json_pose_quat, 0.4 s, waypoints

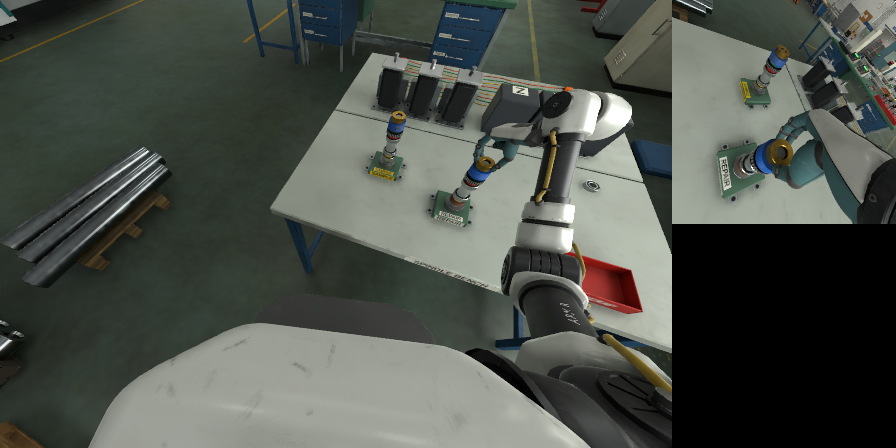R 572 -363 242, 0 0 -100, 86 52 0, 34, tips 11 21 124, 25 70 125, 6 71 125, -10 43 56, -22 41 51. Base. Camera 57 3 698, 50 6 -86, 11 -99 0
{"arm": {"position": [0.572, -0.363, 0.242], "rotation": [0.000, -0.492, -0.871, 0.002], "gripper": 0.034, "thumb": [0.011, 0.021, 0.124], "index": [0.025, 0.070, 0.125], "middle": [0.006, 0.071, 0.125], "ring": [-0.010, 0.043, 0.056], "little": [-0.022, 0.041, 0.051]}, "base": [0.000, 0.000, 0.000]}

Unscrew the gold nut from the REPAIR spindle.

{"arm": {"position": [0.572, -0.363, 0.243], "rotation": [0.000, -0.404, -0.915, -0.001], "gripper": 0.019, "thumb": [0.017, 0.062, 0.108], "index": [0.022, 0.050, 0.119], "middle": [0.005, 0.051, 0.118], "ring": [-0.010, 0.044, 0.056], "little": [-0.021, 0.041, 0.051]}}
